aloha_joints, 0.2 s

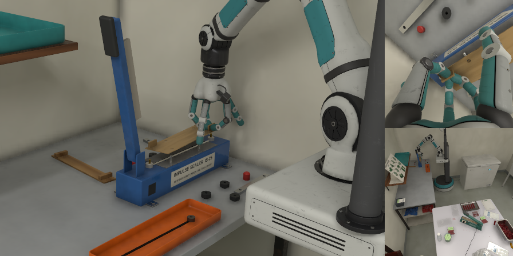R joints 19 28 103 0 49 -24, 563 -176 920, -1 0 -100, 100 8 -1, 3, tips 0 -9 132, 89 -29 145, 5 8 132, -5 8 133, -100 -32 140. Torso joints 650. Base. Camera -454 1107 1498, 61 -72 -33, -75 -66 5
[0.338, 0.496, 1.790, 0.002, 0.861, -0.415, 0.02, 0.000, -0.009, 0.132, 0.089, -0.029, 0.145, 0.005, 0.008, 0.132, -0.005, 0.008, 0.133, -0.100, -0.032, 0.140, 0.650, 0.000, 0.000, 0.000]

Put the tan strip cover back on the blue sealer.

[0.337, 0.509, 1.788, 0.002, 0.852, -0.410, 0.05, 0.000, 0.013, 0.110, 0.090, -0.029, 0.145, -0.005, -0.011, 0.113, 0.006, -0.012, 0.111, -0.100, -0.032, 0.140, 0.650, 0.000, 0.000, 0.000]
